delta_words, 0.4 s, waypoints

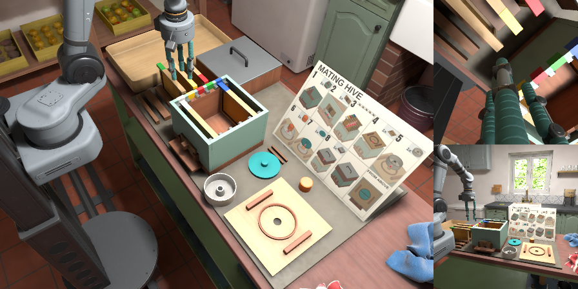R -114 713 875, 0 100 -1, 82 1 57, 43. Camera 942, 0 78 63, 100 0 0

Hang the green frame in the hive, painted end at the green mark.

R left 47 down 48 away 96 tipaway 1 cw 1
